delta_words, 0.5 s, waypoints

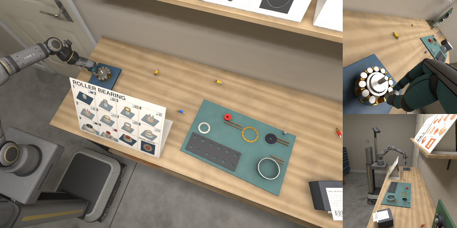R -438 899 592, 0 100 0, 98 0 -18, 3, tips 13 27 105, 13 49 106, 5 37 55. Base. Camera 1871, -5 93 36, 100 5 0

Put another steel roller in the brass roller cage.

R left 1 down 15 tipaway 0 close 3t501508497i502492497m500500500 B500500500
